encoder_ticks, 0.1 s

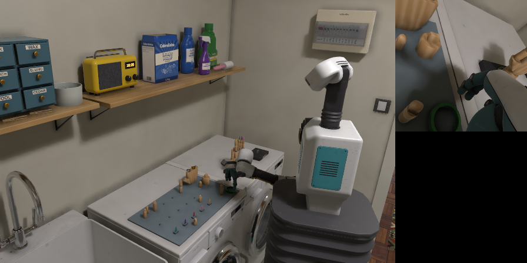R joints -7 18 116 -16 -91 62, 358 -387 909, 0 0 -100, 51 -86 0, 73, tips 15 3 125, 24 91 125, 6 90 126, -10 40 66, -22 39 60. Torso joints 430. Base. Camera 179 1122 1761, 22 -91 -35, -97 -25 3
1964,2250,3373,1869,1011,2749,73,15,3,125,24,91,125,6,90,126,-10,40,66,-22,39,60,430,0,0,2048

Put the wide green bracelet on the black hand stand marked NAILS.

1957,2240,3350,1860,1039,2755,73,15,3,125,24,91,125,6,90,126,-10,40,65,-21,39,60,430,0,0,2048
